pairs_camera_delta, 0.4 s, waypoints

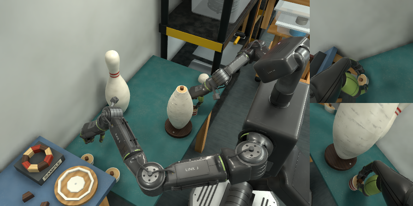R 199 19 1446, 2 68 74, -99 -6 9, 8, tips 15 36 124, 24 58 125, 6 59 125, -10 40 59, -21 40 54. L -258 157 1226, 1 68 73, 99 10 -11, 34, tips 15 -22 124, 24 -71 125, 6 -71 125, -10 -40 66, -21 -39 59. Base. Camera 1128, -1 -68 -74

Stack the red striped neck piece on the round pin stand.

R: position x=+1 y=-1 z=-1 rotation rx=+0.0 ry=+0.0 rz=-0.1 grip=-8 thumb thumb_x=+1 thumb_y=+12 thumb_z=-4 index index_x=-1 index_y=-6 index_z=-2 middle middle_x=+0 middle_y=-5 middle_z=-2 ring ring_x=+0 ring_y=+1 ring_z=-2 little little_x=+0 little_y=+1 little_z=-2 | L: position x=+0 y=+0 z=+0 grip=+1 thumb thumb_x=+0 thumb_y=+0 thumb_z=+0 index index_x=+0 index_y=+0 index_z=+0 middle middle_x=+0 middle_y=+0 middle_z=+0 ring ring_x=+0 ring_y=+0 ring_z=-1 little little_x=+0 little_y=+0 little_z=+0 | base forward=+0 left=+0 turn_left=+0.0
